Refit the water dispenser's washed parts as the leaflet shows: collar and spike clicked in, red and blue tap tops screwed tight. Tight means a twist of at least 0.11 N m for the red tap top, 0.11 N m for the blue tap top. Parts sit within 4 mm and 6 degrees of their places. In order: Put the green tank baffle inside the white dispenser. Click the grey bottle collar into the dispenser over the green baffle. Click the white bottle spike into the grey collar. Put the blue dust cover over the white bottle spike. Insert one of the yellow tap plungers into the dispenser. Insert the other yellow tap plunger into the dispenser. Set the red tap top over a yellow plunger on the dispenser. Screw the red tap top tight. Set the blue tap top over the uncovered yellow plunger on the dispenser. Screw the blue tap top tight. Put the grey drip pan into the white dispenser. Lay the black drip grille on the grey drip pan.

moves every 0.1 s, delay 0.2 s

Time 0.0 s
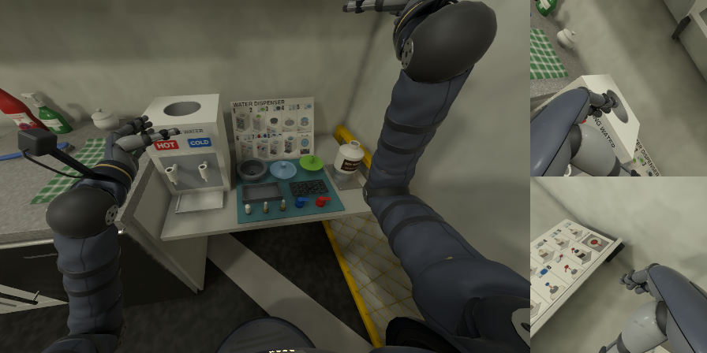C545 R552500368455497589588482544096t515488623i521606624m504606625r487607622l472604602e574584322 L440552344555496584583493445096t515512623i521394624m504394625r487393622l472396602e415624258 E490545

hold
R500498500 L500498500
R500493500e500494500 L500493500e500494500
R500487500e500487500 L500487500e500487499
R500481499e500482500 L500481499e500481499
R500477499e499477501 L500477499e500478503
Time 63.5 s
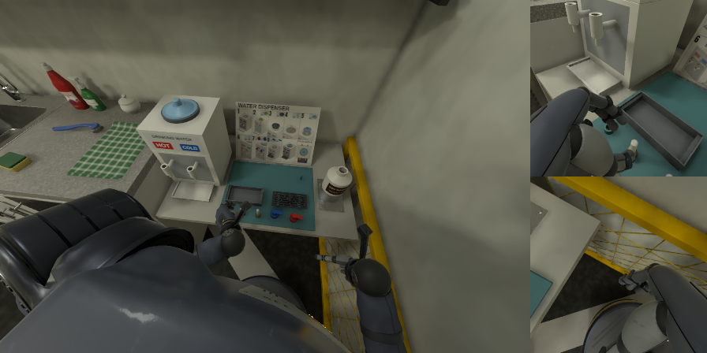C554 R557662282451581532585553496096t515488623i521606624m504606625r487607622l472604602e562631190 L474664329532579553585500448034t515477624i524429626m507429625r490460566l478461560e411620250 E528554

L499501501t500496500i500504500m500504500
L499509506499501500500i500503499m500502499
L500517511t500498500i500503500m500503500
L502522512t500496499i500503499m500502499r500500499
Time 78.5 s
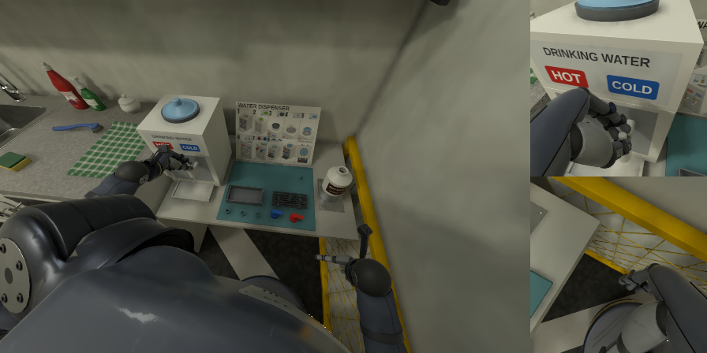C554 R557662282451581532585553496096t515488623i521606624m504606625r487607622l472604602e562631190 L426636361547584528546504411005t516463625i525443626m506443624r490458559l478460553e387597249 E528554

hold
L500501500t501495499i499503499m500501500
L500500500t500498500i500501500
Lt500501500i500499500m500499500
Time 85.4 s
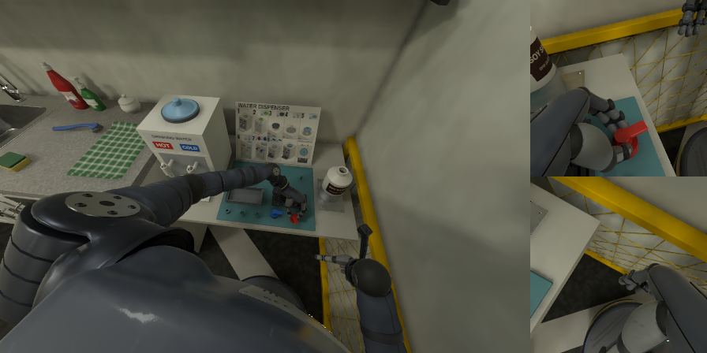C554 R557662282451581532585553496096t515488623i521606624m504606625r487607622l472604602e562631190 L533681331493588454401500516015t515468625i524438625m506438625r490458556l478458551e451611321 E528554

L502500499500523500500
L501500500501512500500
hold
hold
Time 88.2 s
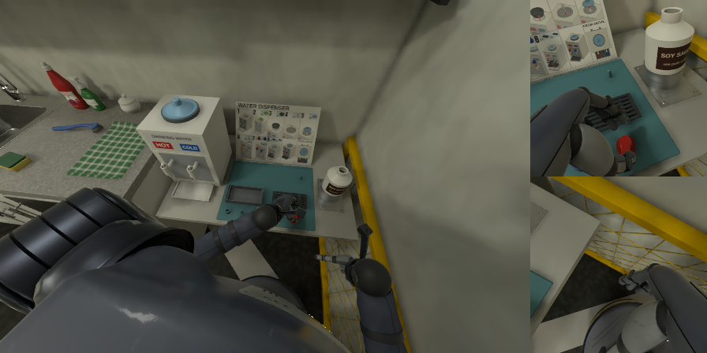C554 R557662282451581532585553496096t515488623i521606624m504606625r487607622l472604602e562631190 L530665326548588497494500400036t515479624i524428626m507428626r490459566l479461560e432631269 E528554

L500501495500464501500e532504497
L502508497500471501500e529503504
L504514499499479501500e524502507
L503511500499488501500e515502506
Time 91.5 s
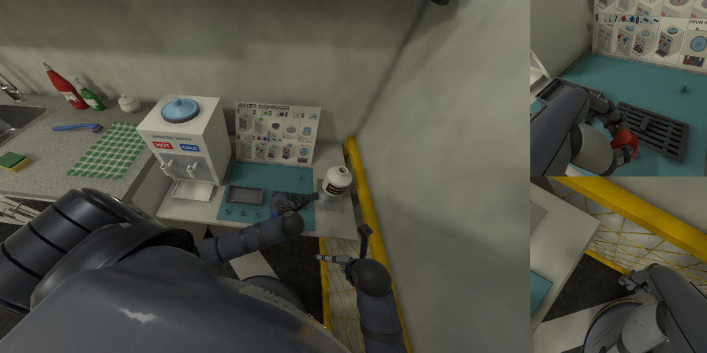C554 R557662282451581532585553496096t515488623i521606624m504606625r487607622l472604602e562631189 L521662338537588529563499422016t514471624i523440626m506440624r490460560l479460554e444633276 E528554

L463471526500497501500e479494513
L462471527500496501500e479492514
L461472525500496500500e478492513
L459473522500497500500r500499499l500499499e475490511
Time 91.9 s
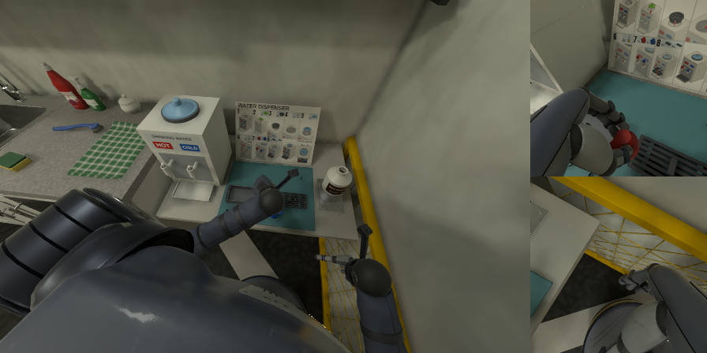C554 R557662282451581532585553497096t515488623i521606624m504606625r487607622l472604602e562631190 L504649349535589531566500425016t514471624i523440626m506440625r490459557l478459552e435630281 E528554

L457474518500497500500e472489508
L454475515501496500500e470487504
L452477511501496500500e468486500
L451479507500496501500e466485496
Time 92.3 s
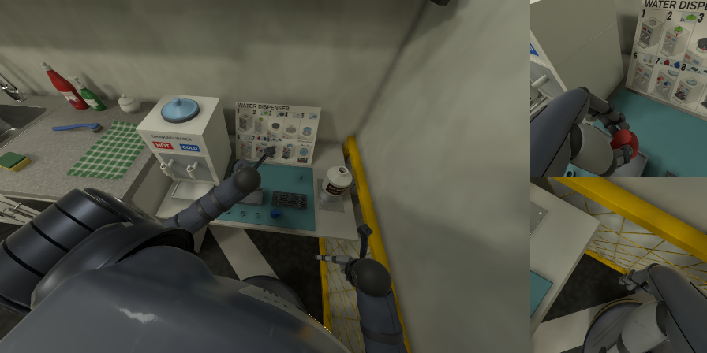C554 R557662282451581532585553497096t515488623i521606624m504606625r487607622l472604602e562631190 L485637358534588533570499429016t514471624i523440626m506440625r490458556l478458551e423625284 E528554

L450481504500497501500e465483491
L449483501500497500500e464481485
L449484499500496500500e465479480
L448485499500496500500e469479477
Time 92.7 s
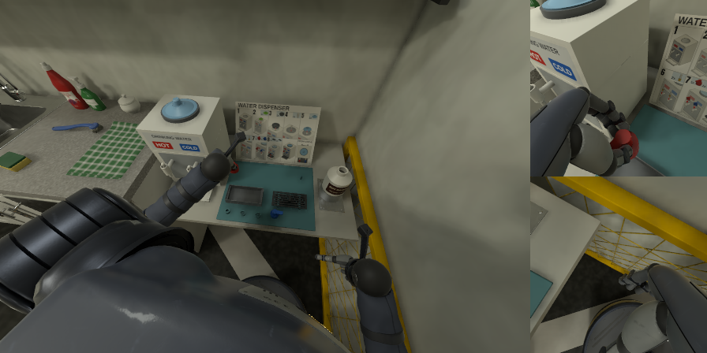C554 R557662282451581532585553497096t515488623i521606624m504606625r487607622l472604602e562631190 L464629359532588534573499432016t514471624i523440626m506440625r490458556l478458551e407618280 E528554

L447487501500496500500e473481474
L447489502500497501500e478483472
L447491503500497501500e483485472
L447493504501496500500e488488474
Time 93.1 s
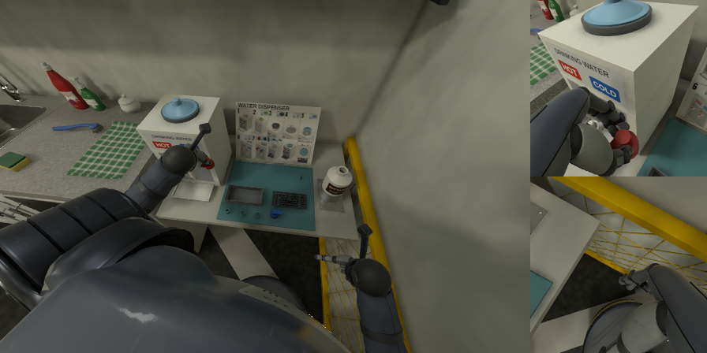C554 R557662282451581532585553497096t515488623i521606624m504606625r487607622l472604602e562631190 L441623360531588535576499436016t514471624i523440626m506440625r490458556l478458551e395609269 E528554

L446495505501496500500e492490477
L446497506500496501500e494492481
L446498507500496501500e495492486
L448499507500496500500e495493489
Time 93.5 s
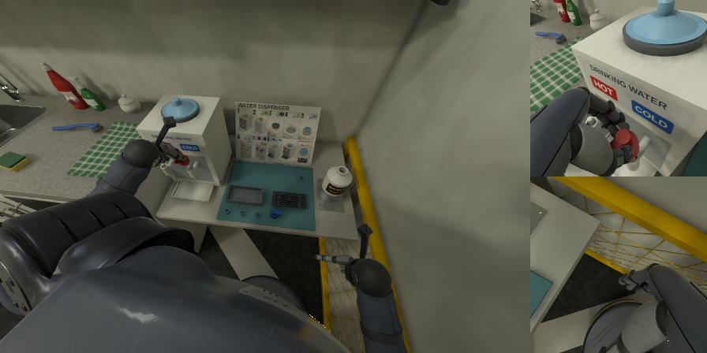C554 R557662282451581532585553497096t515488623i521606624m504606625r487607622l472604602e562631190 L417621362529588537580500440016t514471624i523440626m506440625r490458556l478458551e391605259 E528554

L459505506e498496491
L472512504501498501500e501500493
L486510501t502493499m500503499r499499500
L496504500
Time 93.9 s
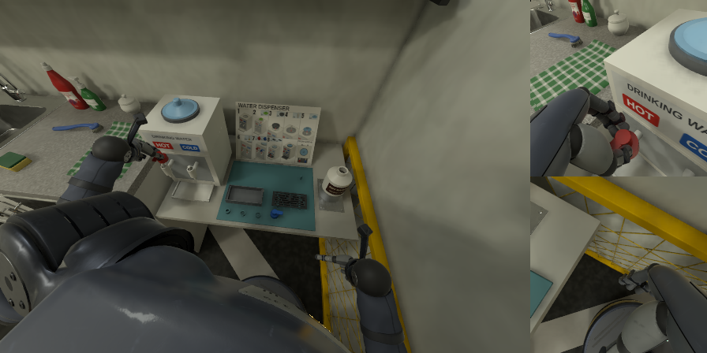C554 R557662282451581532585553496096t515488623i521606624m504606625r487607622l472604602e562631190 L399623364527588538582500443016t514471624i523440626m506440625r490458556l478458551e390603255 E528554

hold
hold
L501506501497501503500
L500512502495502505500
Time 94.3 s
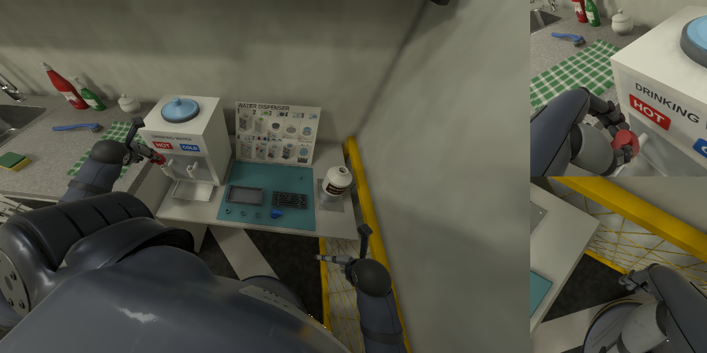C554 R557662282451581532585553496096t515488623i521606624m504606625r487607622l472604602e562631190 L398624364526588539582500443016t515471624i523440626m506440624r489457556l478458551e390603254 E528554

L500516502496502504500
L500516501
L501515500
L501512499
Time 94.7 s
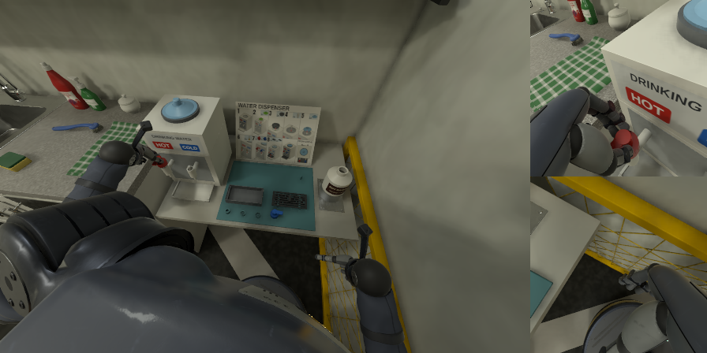C554 R557662282451581532585553496096t515488623i521606624m504606625r487607622l472604602e562631189 L398631365523592533581501441016t515471624i523440626m506440624r489457556l478458551e390603256 E528554

L500507499
L500502500
hold
hold
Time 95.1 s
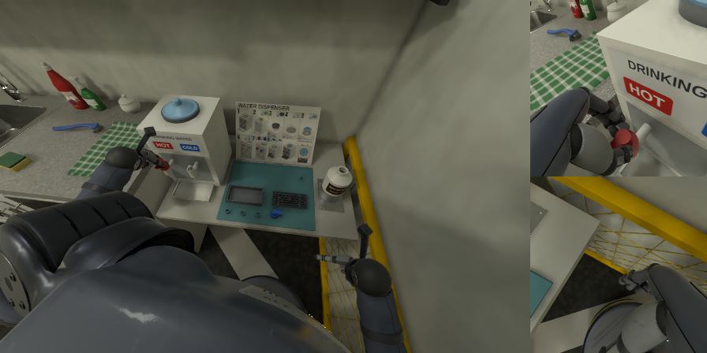C554 R557662282451581532585553496096t515488623i521606624m504606625r487607622l472604602e562631190 L398634365523591534581502441017t515472624i524439626m506440625r489457556l478458551e391604255 E528554

Lt501497499i500503499m500501499
L500500500t501500500i500500501m500500501
Lt500502500i500498500m500498500
L501499500t500503500i499497500m500497500
Lt500504500i500496499m500496500
L500498501500499501500t500507500i500490499m500491500r500501502l500501501
L500498500501495502500t500514500i500483499m500484500r500502504l501503503
L501497499503490503500t500517500i500481500m500480501r500501503l500501504e506507503
L502497498504486505500t500512500r500501506l501501503
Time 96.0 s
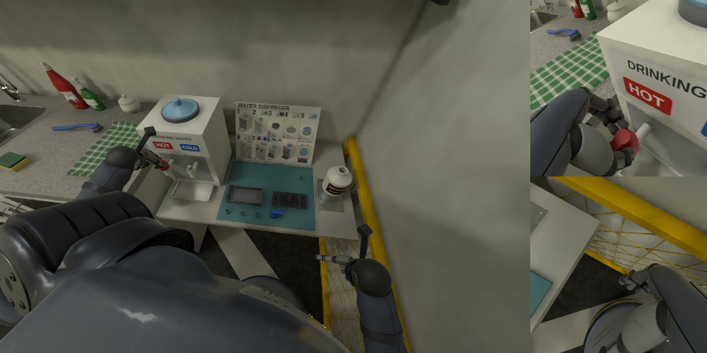C554 R557662282451581532585553496096t515488623i521606624m504606625r487607622l472604602e562631190 L398633365521592534582502442031t515478624i524431625m506432625r490458557l478459551e392605256 E528554

L502497498504484507500l500499504
L502497499503483507500r500501505l501501504
L502497499503483507500r500500502l501501504
L502497499503483507500r500500502
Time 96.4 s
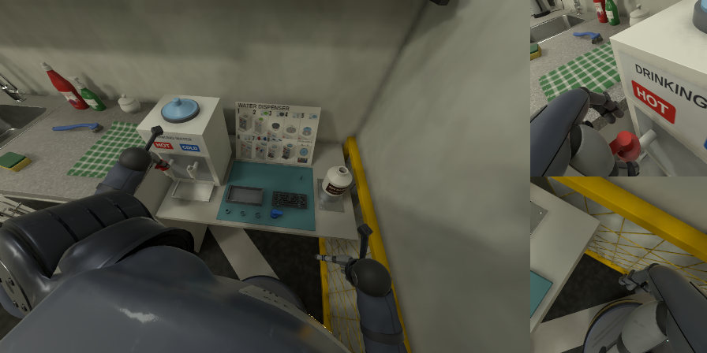C554 R557662282451581532585553496096t515488623i521606624m504606625r487607622l472604602e562631190 L398632364508591541590511458061t515491624i524415625m506415626r490459563l478460556e395609257 E528554

L502497499502483507500e509509520
L501497500501484507500
L500498499501486507500
L495499490501491504500
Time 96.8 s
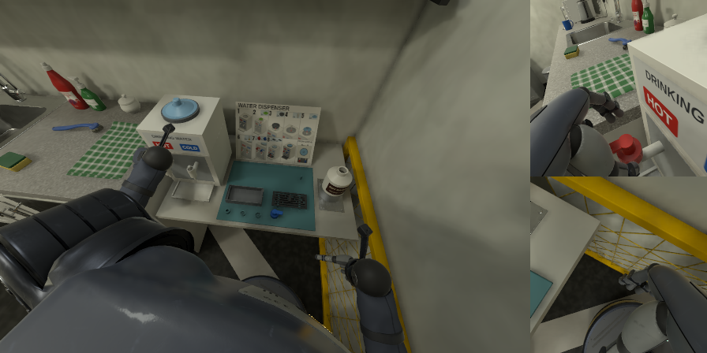C554 R557662282451581532585553496096t515488623i521606624m504606625r487607622l472604602e562631190 L398631364488589545596521483062t515492624i524415625m506415626r490460566l479461560e400614265 E528554

L488500481500497502500
L481500481
L476499489e490491482
L474501501e491491493
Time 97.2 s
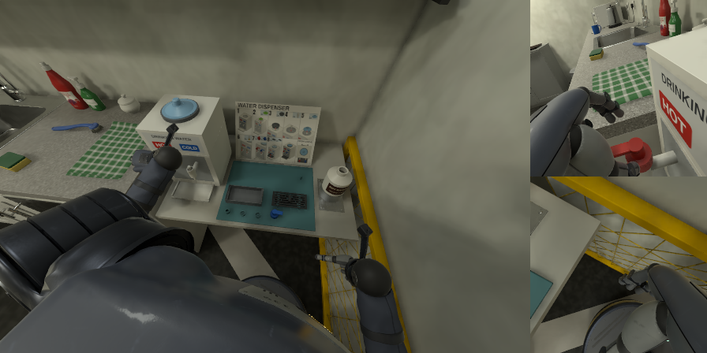C554 R557662282451581532585553496096t515488623i521606624m504606625r487607622l472604602e562631189 L394630359476587543596528497062t515492624i524415625m506415626r490460566l479461560e401615263 E528554

L475501512e493494504
L482501520t500498500e496497514
L490500525e498498522
L502500526500500500500e501500526
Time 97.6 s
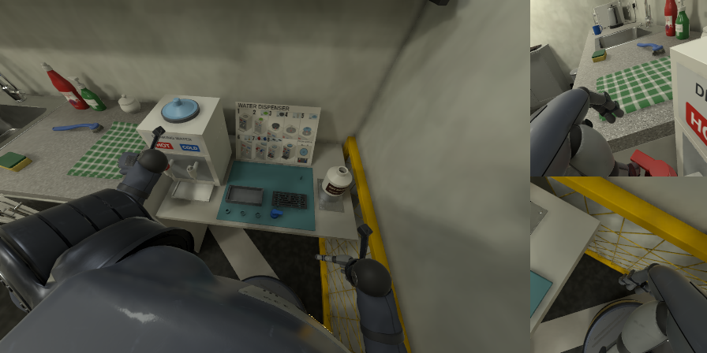C554 R557662282451581532585553496096t515488623i521606624m504606625r487607622l472604602e562631190 L384630360476587543596528496063t514493624i524415625m506415626r490460566l479461560e398612263 E528554

L511500524t501498500e505501526
L520500518e507503522
L526500510t502500501e508505516
L527501498t502502501e508506507
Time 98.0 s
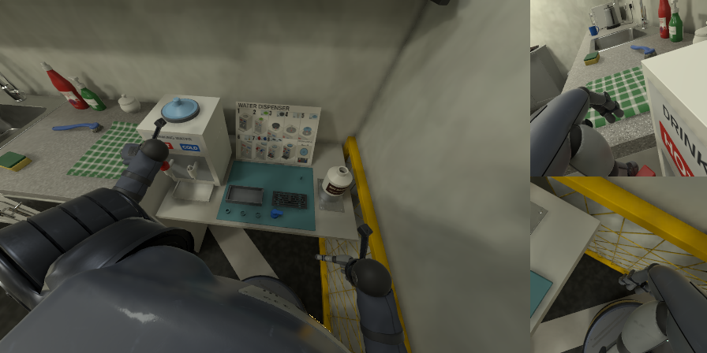C554 R557662282451581532585553496096t515488623i521606624m504606625r487607622l472604602e562631190 L385630371476587543596528496060t514490624i524415625m506415626r490460566l479461560e400613274 E528554

L524500489t501503500e507506497
L518500480t500504500e503505488
L510501475e499503481
L498501474t498503500e496499475
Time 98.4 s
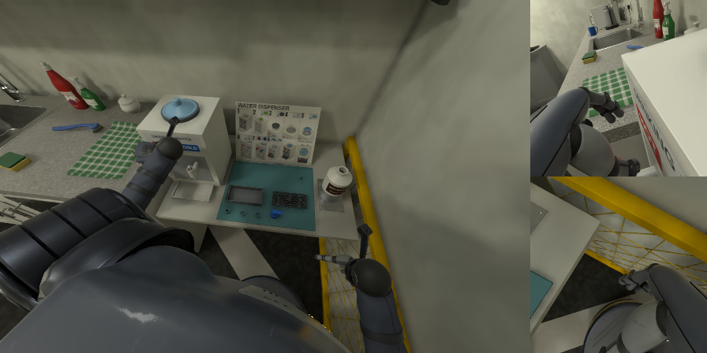C554 R557662282451581532585553496096t515488623i521606624m504606625r487607622l472604602e562631189 L396630369476587543596528497060t517490625i524415625m506415626r490460566l479461560e402615273 E528554

L489500475t498502499e494496473
L481500482t497501499e492494476
L475501490e492493482
L473501501e493493492
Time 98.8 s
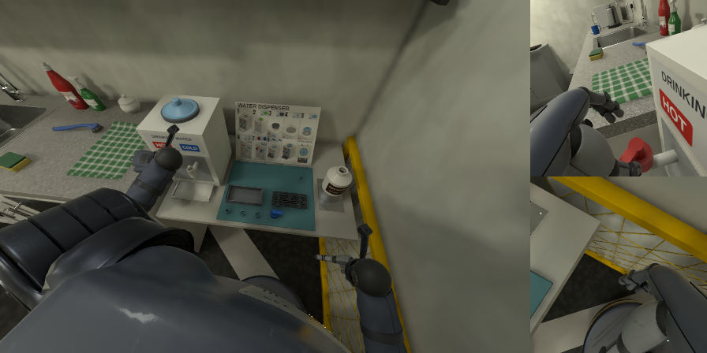C554 R557662282451581532585553496096t515488623i521606624m504606625r487607622l472604602e562631190 L394631359476587543596528496064t516494624i524415625m506415626r490460566l479461560e400614263 E528554

L476501511t499498500e495495503
L482500520t499497500e496497514
L490500525e498498522
L501500526t501496500e501500526
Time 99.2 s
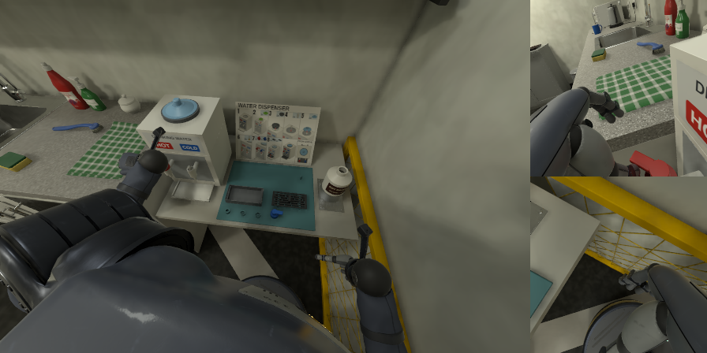C554 R557662282451581532585553497096t515488623i521606624m504606625r487607622l472604602e562631190 L384631360476587543596528496065t514495624i524415625m506415626r490460566l479461560e397611263 E528554

L511500524e505502526
L520500518t503498501e507504522
L526500510e509505517
L527500499t502502501e508506507
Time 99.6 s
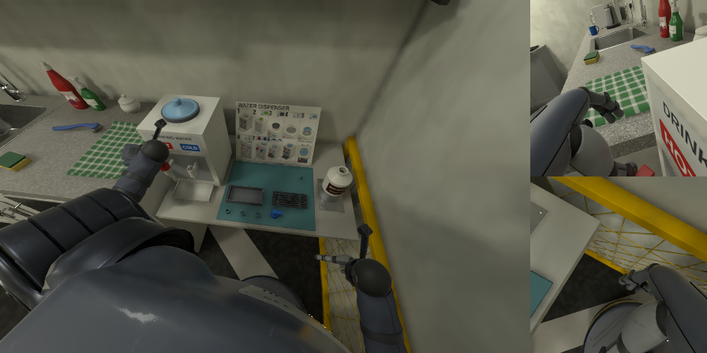C554 R557662282451581532585553496096t515488623i521606624m504606625r487607622l472604602e562631190 L384631370476587543596528496060t513490624i524415625m506415626r490460566l479461560e398612272 E528554

L525500489t501503500e506506498
L517501480t500504500e503504488
L509501474e500502480
L498500473t499504500e496499475
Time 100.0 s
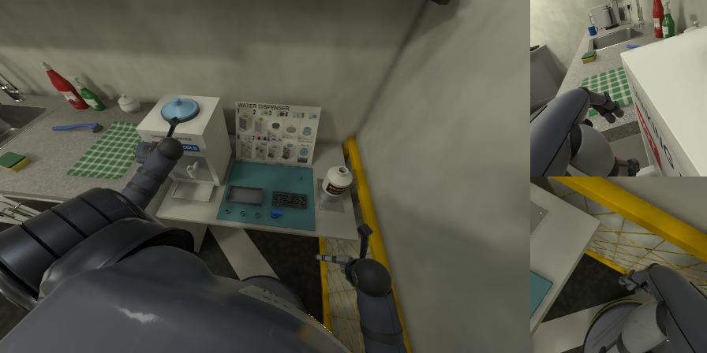C554 R557662282451581532585553496096t515488623i521606624m504606625r487607622l472604602e562631189 L395631370476587543596528496059t516489625i524415625m506415626r490460566l479461560e401614275 E528554

L490500476t499503499e494497474
L486501484t498502499e494495480
L485500492t498500499
L485500497t497498500
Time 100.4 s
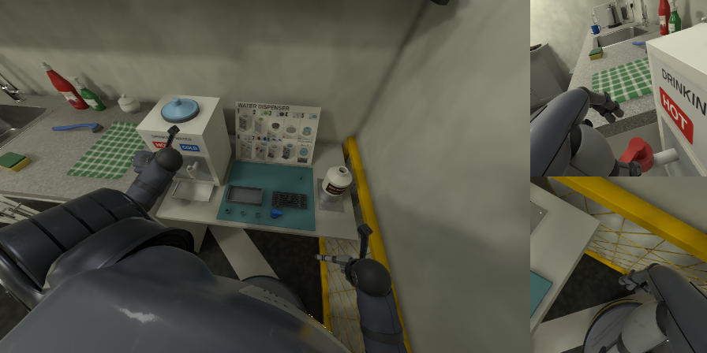C554 R557662282451581532585553496096t515488623i521606624m504606625r487607622l472604602e562631190 L395631359476587543596528496064t517494624i524415625m506415626r490460566l479461560e399613264 E528554

L486500499t497495500
L489501499t496492500
L493501500t496489500
L495501500t496488500
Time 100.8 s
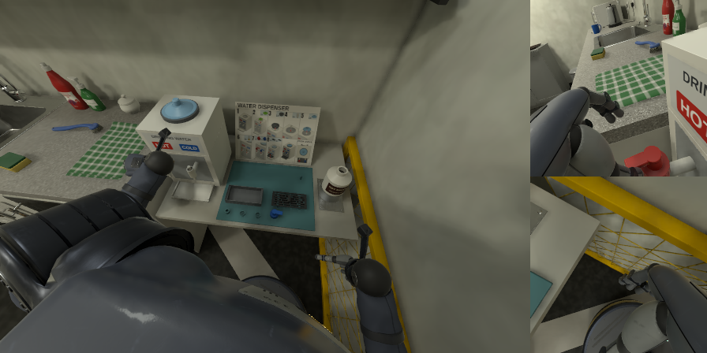C554 R557662282451581532585553496096t515488623i521606624m504606625r487607622l472604602e562631190 L389631357477587543596528496070t517500624i524415625m506415626r490460566l479461560e398612261 E528554

Lt496486500
L497500500t497493501i500504500m500504500
L507497502t498496501i500512500m500512500
L519492504t499497501i500512500m500512500
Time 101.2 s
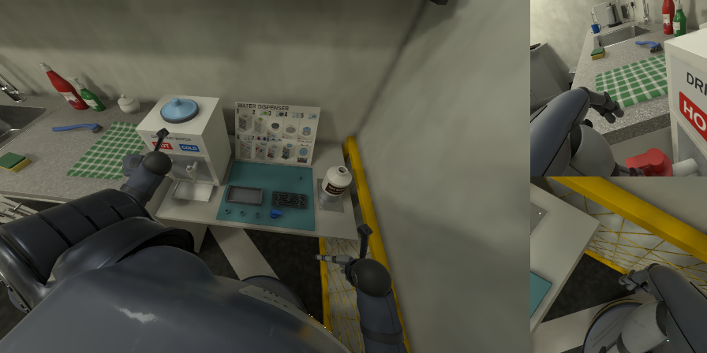C554 R557662282451581532585553496096t515488623i521606624m504606625r487607622l472604602e562631190 L389631357477587543596527496070t516500624i524415625m506415626r490460566l479461560e398612261 E528554

L527477506500502500500t500495500i500498500m500499499r500500499e501501522
L530462506500505499500t501488500i500499500m500500499r500500497l500500498e497496526
L532458509500510499500t500499500i500503500m500503500r501500500l500499500e496493527
L534461513500515498500t500494500i500506500m500504501r500500501l500500501e496491528
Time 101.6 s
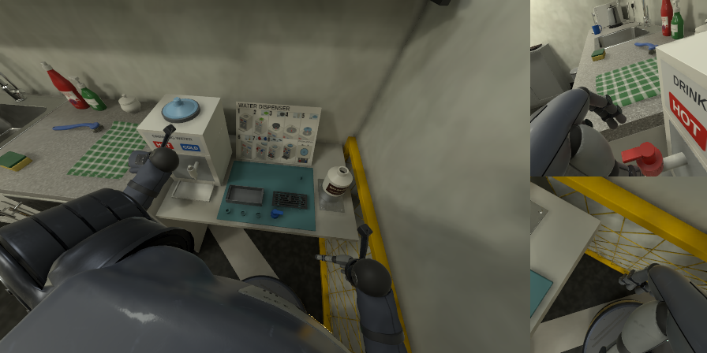C554 R557662282451581532585553496096t515488623i521606624m504606625r487607622l472604602e562631190 L398624359477587544596528495057t515495625i524422626m506423625r490460566l479461560e399612269 E528554

L535463516500517497500t500489500m500503501
L536464517500518497500t500495499m500500499l501500500
L537465517500518497500t500498500m500501500
L537466516499518497500t500499500m500501500e501487534
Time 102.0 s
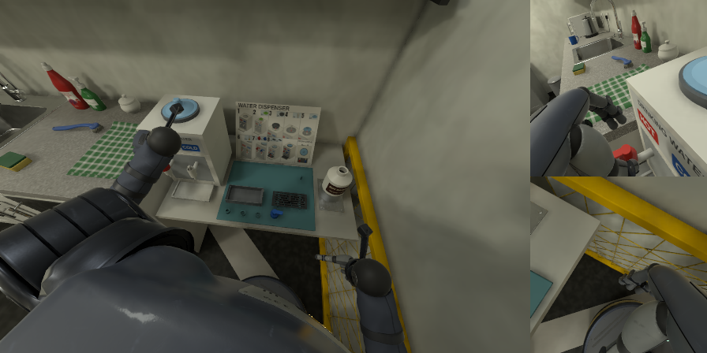C554 R557662282451581532585553496096t515488623i521606624m504606625r487607622l472604602e562631190 L414607365490588547593525474042t515484625i524427626m506427626r490460566l479461560e398609282 E528554

L537472514499519497500t500494499i500503499m500503499r500500499l500500499
L537479511499519497500t500496500i500501500m500501500r501500500l500501500
L537488509499519497500t500497500i500501500m500501500r501500500l500501500
L538496507499519497500t500494500i500502500m500502500r500500498l500500499
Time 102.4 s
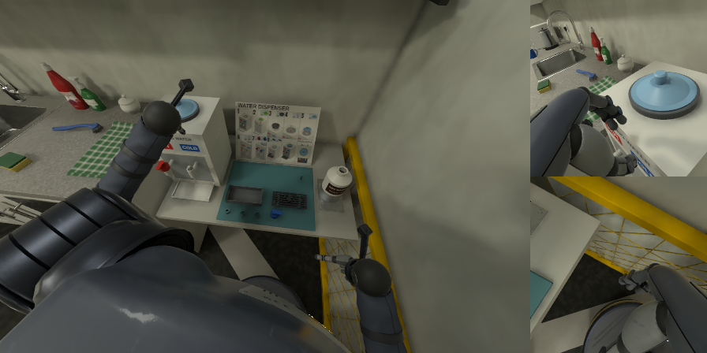C554 R557662282451581532585553496096t515488623i521606624m504606625r487607622l472604602e562631190 L430595372506588546584521449037t515481624i524429625m506429625r490460566l479461559e399605295 E528554

L538506505499518497500t500499500i500499500m500499500r499500500l500499500e505502505
L538514503499518497500
L537522500499519497500l500500501
L537530497498519497500
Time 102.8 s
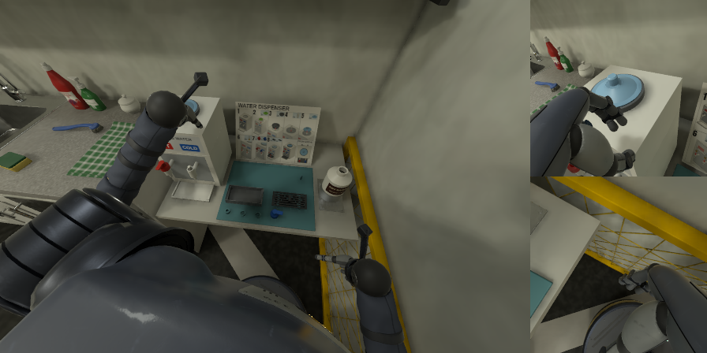C554 R557662282451581532585553496096t515488623i521606624m504606625r487607622l472604602e562631190 L447594374521589541567517428033t515477624i524429625m506429625r490460565l479461559e402605298 E528554

L536536494498518498500
L536539493498518498500e501511482
L535541490498518498500e499509481
L533541487498518498500e499508482
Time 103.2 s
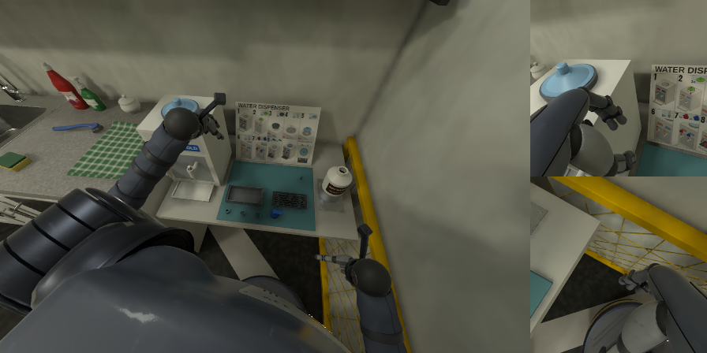C554 R557662282451581532585553496096t515488623i521606624m504606625r487607622l472604602e562631190 L462605373533589532548513413036t515479624i524428625m506428625r490460566l478461560e404609294 E528554

L532541484498518498500e498507482
L531541480498518498500e498505483
L529541477497518499500
L527540474497518499500
